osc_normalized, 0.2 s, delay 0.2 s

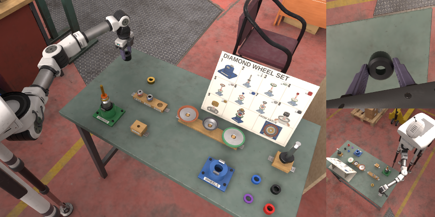R 875 213 82, 1 2 -100, 96 29 1, 50. Base. Camera 229 -700 1007, 44 43 -79, 70 -72 0

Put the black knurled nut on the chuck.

[-0.218, -0.153, 0.143, 0.000, -0.006, -0.081, 0.31, 0.000, 0.000, 0.000]
